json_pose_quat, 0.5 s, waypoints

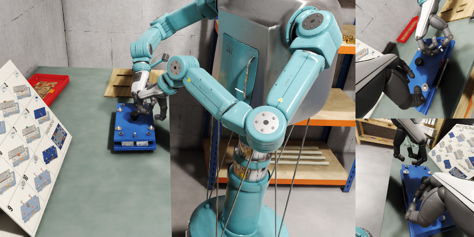R 391 -109 58, -27 37 -89, 80 60 0, 6, tips 17 32 107, 18 62 108, 6 43 75. L 436 6 93, 0 0 -100, -65 76 0, 13, tips 17 -27 107, 17 -67 108, 6 -44 74. Base. Camera 799 901 635, -40 -78 -49, -90 43 5
{"right": {"position": [0.391, -0.109, 0.058], "rotation": [0.210, -0.436, -0.869, -0.105], "gripper": 0.006, "thumb": [0.017, 0.032, 0.107], "index": [0.018, 0.062, 0.108], "middle": [0.006, 0.043, 0.075]}, "left": {"position": [0.436, 0.006, 0.093], "rotation": [0.001, -0.347, 0.938, 0.000], "gripper": 0.013, "thumb": [0.017, -0.027, 0.107], "index": [0.017, -0.067, 0.108], "middle": [0.006, -0.044, 0.074]}, "base": [0.000, 0.000, 0.000]}

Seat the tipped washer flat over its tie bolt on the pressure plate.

{"right": {"gripper": 0.000, "thumb": [0.018, 0.037, 0.104], "index": [0.019, 0.055, 0.105], "middle": [0.006, 0.043, 0.069]}, "left": {"gripper": 0.012, "middle": [0.006, -0.044, 0.073]}}
